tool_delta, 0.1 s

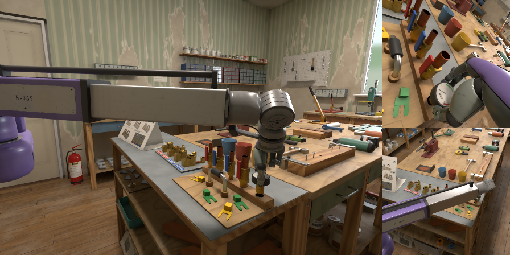R 198 237 521, 0 100 0, 32 0 95, 43, tips 15 17 122, 24 75 123, 6 75 122, -8 28 68, -16 30 59. Base. Camera 323, 0 18 98, 100 0 0

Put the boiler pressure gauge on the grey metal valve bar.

R500500498500500500485t501521495i499489498m500488497r500499497l500501499
